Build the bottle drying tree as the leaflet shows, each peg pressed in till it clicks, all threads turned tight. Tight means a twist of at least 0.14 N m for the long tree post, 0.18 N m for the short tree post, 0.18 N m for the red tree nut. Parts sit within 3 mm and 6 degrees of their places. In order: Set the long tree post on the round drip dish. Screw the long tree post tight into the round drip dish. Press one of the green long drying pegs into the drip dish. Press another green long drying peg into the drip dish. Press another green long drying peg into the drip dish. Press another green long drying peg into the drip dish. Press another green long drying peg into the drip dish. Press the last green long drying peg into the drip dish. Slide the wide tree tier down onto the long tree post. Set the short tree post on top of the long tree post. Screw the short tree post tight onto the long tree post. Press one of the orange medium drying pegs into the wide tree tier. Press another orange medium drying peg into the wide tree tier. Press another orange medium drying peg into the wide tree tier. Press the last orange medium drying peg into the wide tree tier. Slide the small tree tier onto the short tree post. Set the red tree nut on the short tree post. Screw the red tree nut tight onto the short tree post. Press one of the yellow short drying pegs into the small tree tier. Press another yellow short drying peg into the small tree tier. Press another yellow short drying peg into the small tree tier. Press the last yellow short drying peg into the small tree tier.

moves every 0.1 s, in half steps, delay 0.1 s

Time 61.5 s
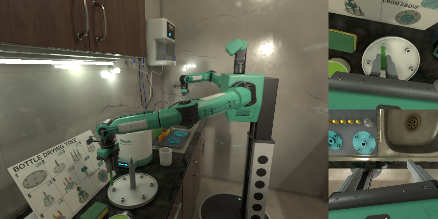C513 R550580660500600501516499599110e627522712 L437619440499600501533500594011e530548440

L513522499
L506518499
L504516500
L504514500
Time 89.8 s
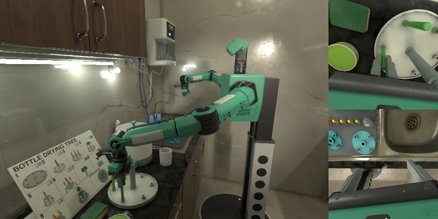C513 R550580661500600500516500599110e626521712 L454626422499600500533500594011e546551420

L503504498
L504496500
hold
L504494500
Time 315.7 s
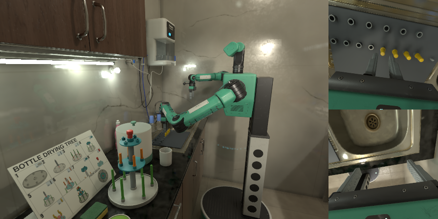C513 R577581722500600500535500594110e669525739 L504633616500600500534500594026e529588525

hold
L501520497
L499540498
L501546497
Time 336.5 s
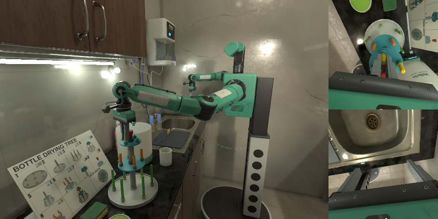C513 R577581722500600500535500594110e669524739 L459575436499600500429499570010e550543446

L503528501
L500530500
L500528500
hold
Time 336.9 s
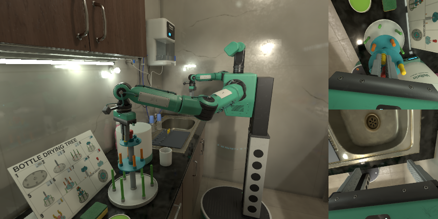C513 R577581722500600500535500594110e668524739 L459576436498600500429499570011e550544446

L500520500
L502512499
L502504499
L502496499
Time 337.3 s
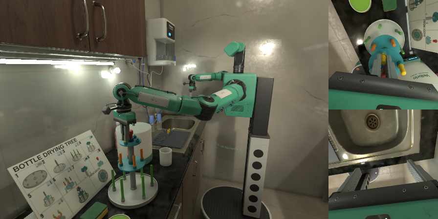C513 R577581722500600500535500594110e668524739 L459576436499600500429499570010e550544447

L503494501
hold
hold
hold
L504496502
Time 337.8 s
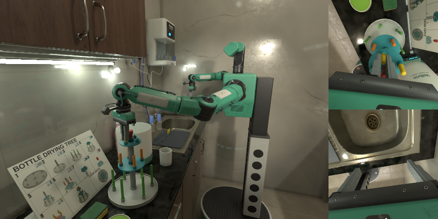C513 R577580722500600500535500594110e669525739 L459576436499600500429499570010e550543447

hold
hold
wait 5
L503496501500500500513
hold
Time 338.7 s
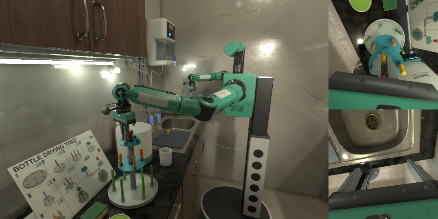C513 R577580722500600500535500594110e669525739 L459576436499600500429499570012e550543447

hold
hold
hold
L503484501500504500500
L503460501500510500500
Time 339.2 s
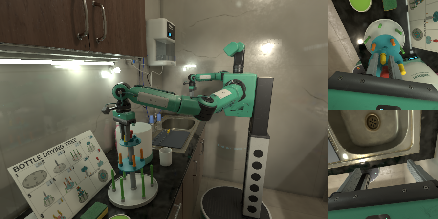C513 R577581722500600500535500594110e669525739 L459576436499600500429500570023e549543447

L506436506500516500500
L508420514500518500503
L524432541500516500500
L544462578500516500500
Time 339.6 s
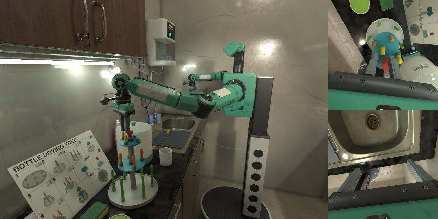C513 R577581722500600500535500594110e669525739 L460562438499600500437499578026e548539447

L558498603500516500500
L562526612500516500500e549512464
L563544614500516500500e543508470
L561548615502518499500e532506479
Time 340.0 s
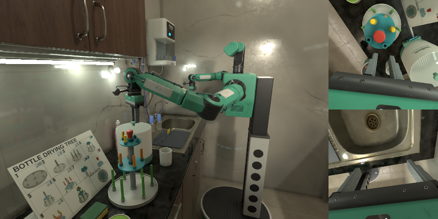C513 R577580722500600500535500594110e669525739 L471563460499600499447500585026e559542440

L561548615503518498500e524506486
L561548615502516499500e512508493
L563546614502516499500e503506498
L561546615502516499500
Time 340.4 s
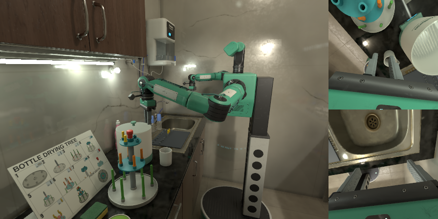C513 R577581722500600500535500594110e669525739 L484574484498600499459500591026e562543437

L558546614502516499500
L555550616502518499500
L549550618502518499500
L547550619502516499500
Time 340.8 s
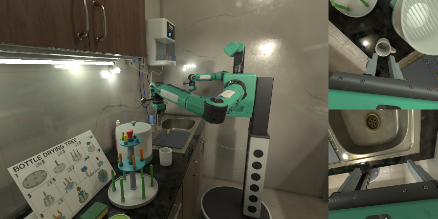C513 R577581722500600500535500594110e668525739 L496584509498600499471500596026e557548442

L543548619502516499500
L538548619502516499500
L532548621502516499500
L527548621500516500500
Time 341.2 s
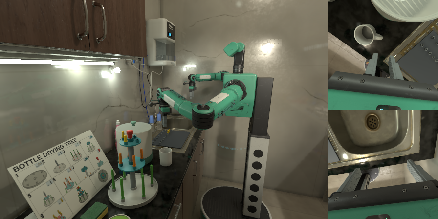C513 R577581722500600500535500594110e669525739 L504594535499600500483500598026e544559455

L523548621500518500500e439548594
L519546622500518500500
L514546622500516500500
L510548622503516501500
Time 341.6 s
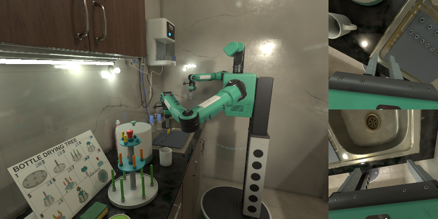C513 R577581722500600500535500594110e669524739 L508605562499600499496501600026e532570476

L505548622503516501500
L504548621501516502500
L502548622501518502500e475524615
L500548621500518500500e481518616
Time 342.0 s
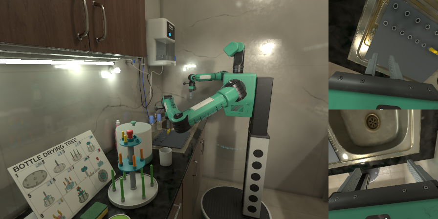C513 R577581722500600500535500594110e669525739 L510616589499600500508500600026e526577501

L500548621502516499500e489518618
L500546621503516501500
L500544614501516502500
L500540602501516502500
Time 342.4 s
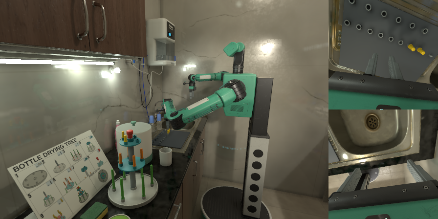C513 R577581722500600500535500594110e669525739 L510626616500600500520501598026e525581527

L500532582503518501500
L499522557503518501500
L498512529501512502500
hold
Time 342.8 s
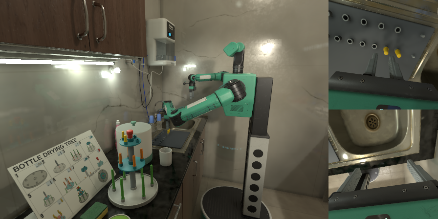C513 R577581723500600500535500594110e669525739 L510633632499600500533501595026e527581540

L499498498
hold
hold
hold
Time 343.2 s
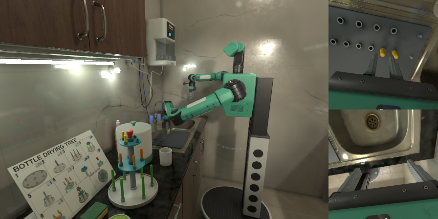C513 R577581722500600500535500594110e669525739 L510633633499600500533501594026e527581541

hold
L500498493
hold
hold
L501500497
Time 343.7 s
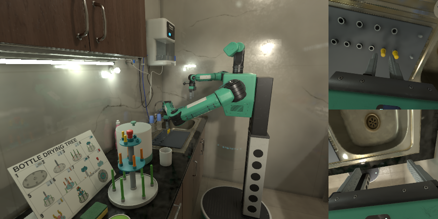C513 R577581722500600500535500594110e669525739 L510633632499600500533501594026e527581540

hold
L501502497
L501518497
L503536498
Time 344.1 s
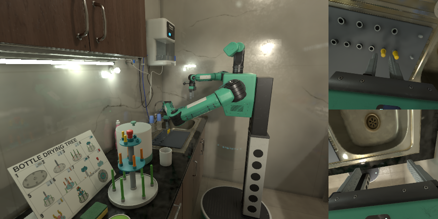C513 R577581722500600500535500594110e669525739 L509634633499600500533501594026e527582540

L503542498502500499500e508512505
L503536498
L502520496
hold
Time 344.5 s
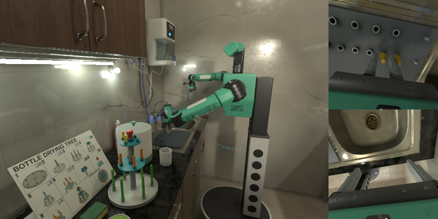C513 R577581722500600500535500594110e669525739 L510643633499600500533500594026e529585540

L501498497
L501498497500500500474
hold
hold
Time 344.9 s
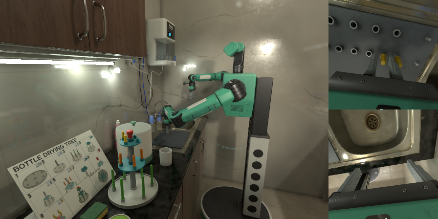C513 R577581722500600500535500594110e669525739 L510643632499600500533500594011e529585540

hold
hold
hold
L501478497500508500500
L501456495500516500500
